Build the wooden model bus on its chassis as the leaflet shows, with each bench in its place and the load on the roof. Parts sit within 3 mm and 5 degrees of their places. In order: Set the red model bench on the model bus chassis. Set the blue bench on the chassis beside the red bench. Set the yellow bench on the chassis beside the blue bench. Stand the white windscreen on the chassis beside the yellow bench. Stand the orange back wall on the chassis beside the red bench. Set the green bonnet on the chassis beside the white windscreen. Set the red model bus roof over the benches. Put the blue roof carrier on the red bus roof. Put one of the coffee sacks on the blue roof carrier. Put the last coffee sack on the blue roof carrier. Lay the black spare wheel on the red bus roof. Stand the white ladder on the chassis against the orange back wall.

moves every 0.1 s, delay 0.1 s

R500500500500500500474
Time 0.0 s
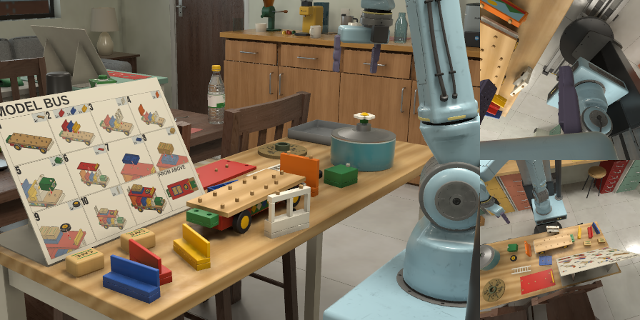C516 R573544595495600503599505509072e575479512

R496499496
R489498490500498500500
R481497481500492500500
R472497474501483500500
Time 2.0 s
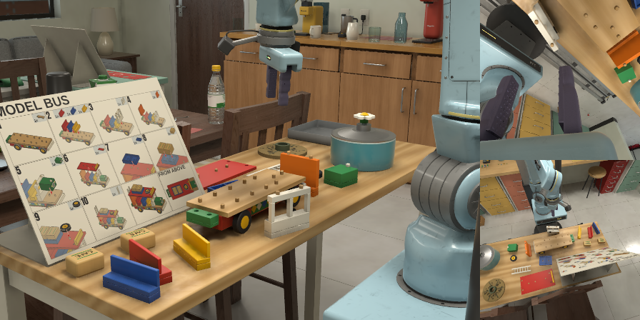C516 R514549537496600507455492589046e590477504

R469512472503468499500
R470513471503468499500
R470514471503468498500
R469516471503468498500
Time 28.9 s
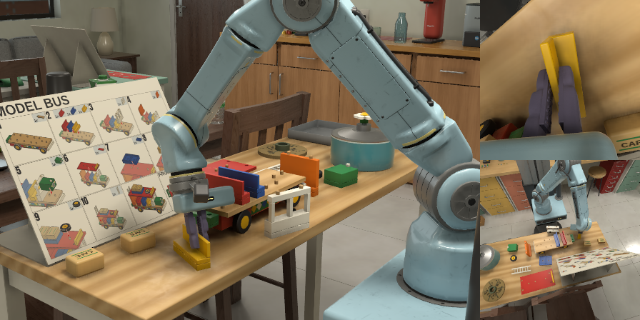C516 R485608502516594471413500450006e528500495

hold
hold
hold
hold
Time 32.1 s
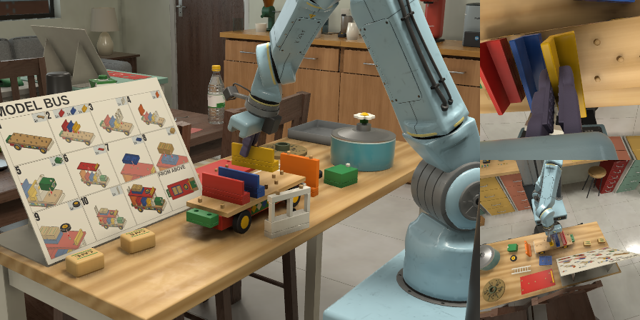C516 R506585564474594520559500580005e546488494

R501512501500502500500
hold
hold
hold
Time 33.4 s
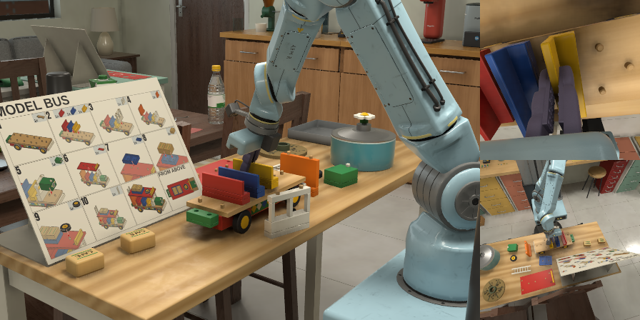C516 R506592564474594520560500580005e542490496

R500505500
R501505500
R500500500
hold
hold
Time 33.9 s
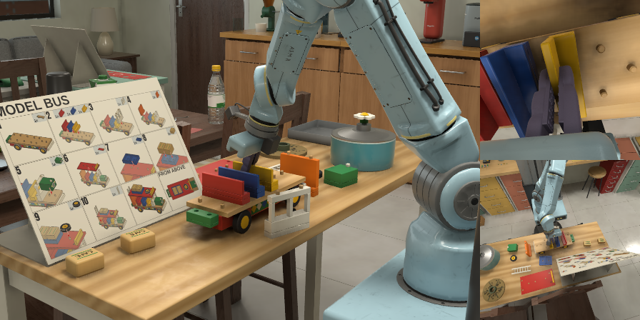C516 R506593564474594520560500580005e541490497

hold
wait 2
R500500500500500500510
hold
hold
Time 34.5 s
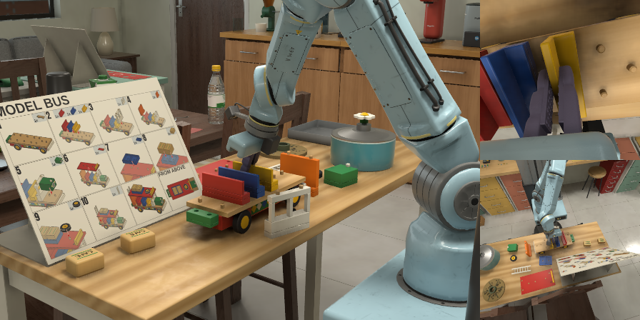C516 R506593564474594520560500580016e541490497

hold
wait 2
R501499501
R502497502
R501488501
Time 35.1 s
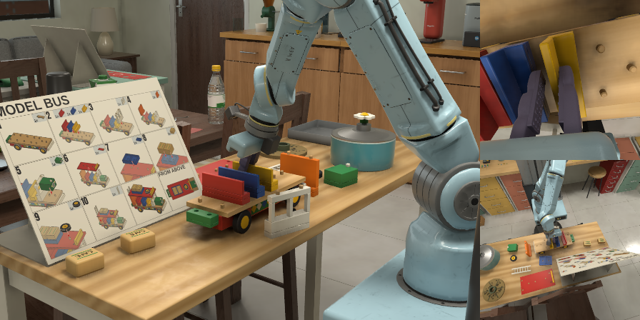C516 R506593564474594520560500580016e541490497

R500480500500499500500
R501480498500496499500
R502484497500492498536
R504488492500483496500
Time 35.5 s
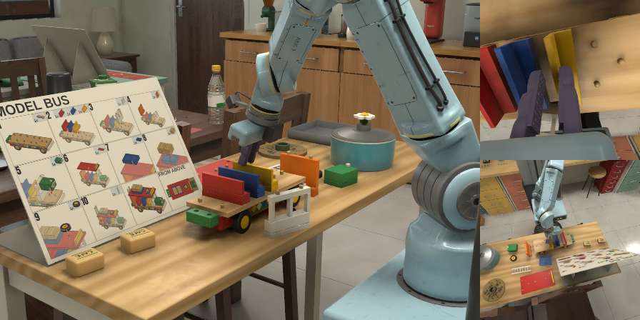C516 R506586564474595519558499582016e545488495

R506491487500475495500
R508494483499471495500
R509497481499469495500
R510499481499469496500
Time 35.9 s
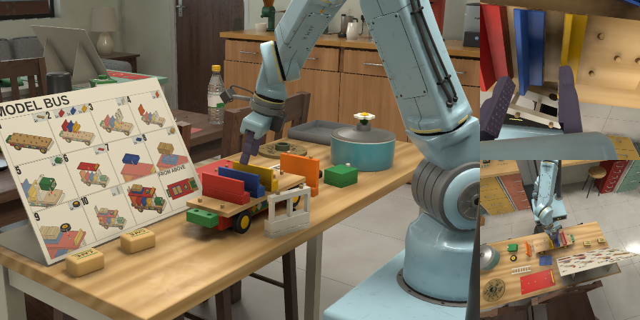C516 R509582559475596510527497596052e554484497

R511501480498469497500
R511502479498469499500
R511504478498468500500
R511506478499469500500
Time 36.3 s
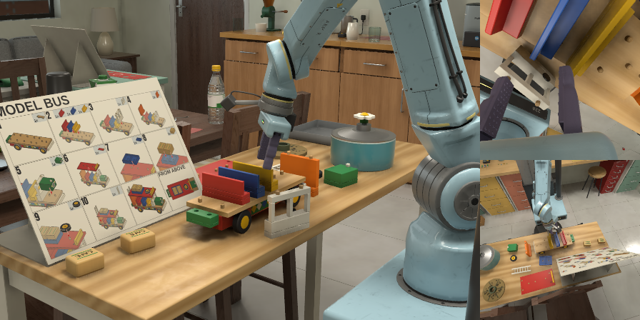C516 R514582550477597497480498598052e563481501

R511508479499472501500
R509510482498479501500
R507509487498488501500
R503506493499494500500
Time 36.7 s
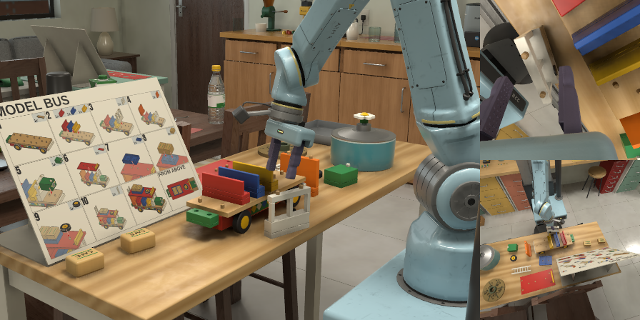C516 R518586541479597485442500581052e567480503

hold
hold
R500500500
R501501499500500500496
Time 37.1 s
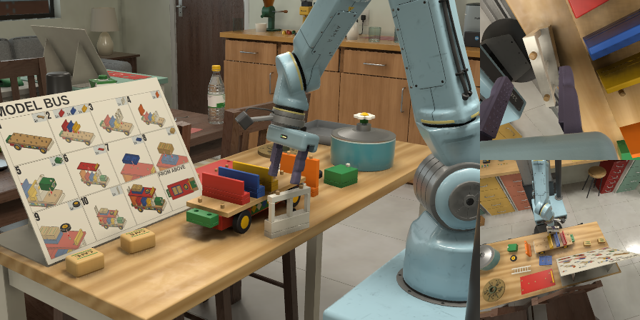C516 R519587540480597484439500579052e567480503

R504504496500501500500
R507508492500501500484
R507515492500501500500
R505521494500501500484
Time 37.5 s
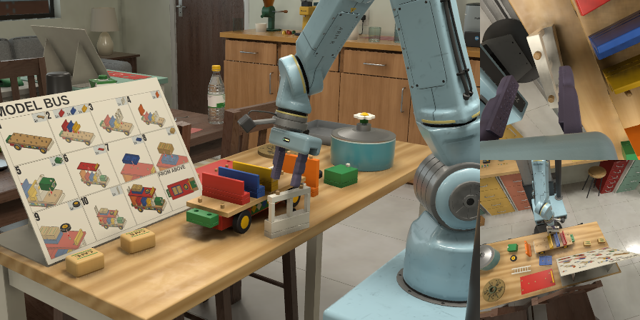C516 R521589537479597484440500580036e566480503

R503521497
R501517498500500500491
R501509498
R502503497
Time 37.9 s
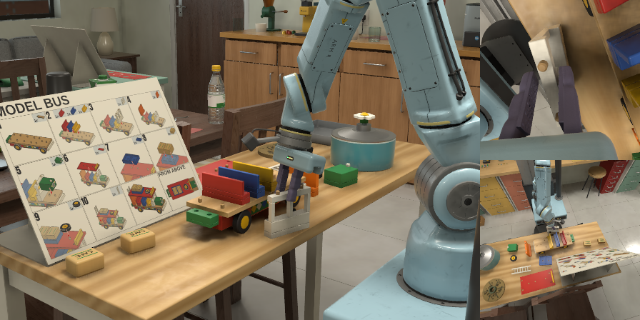C516 R522597536479597484440500580019e561482504

hold
hold
R500500500500500500481
hold
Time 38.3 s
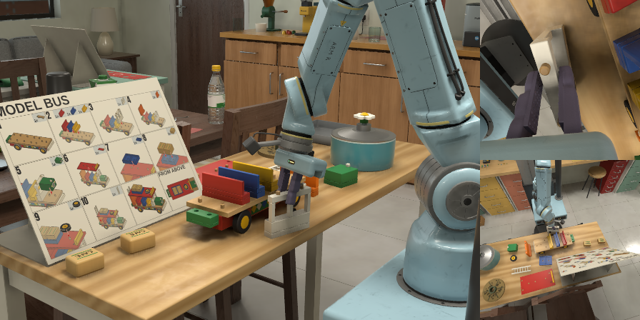C516 R523598535479597484440500580018e560482504

hold
hold
hold
hold
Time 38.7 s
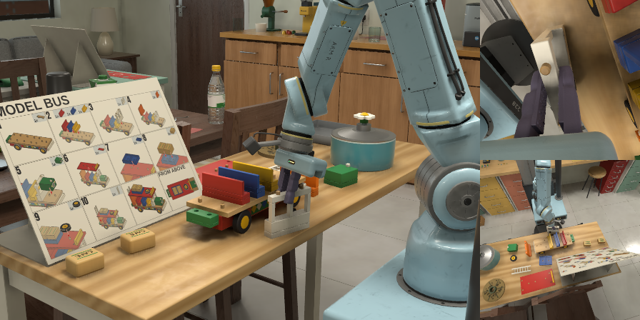C516 R523598535479597484440500580013e561482504

R500491501
R501483501500498500500
R507477505500491500500
R512475511500482500500
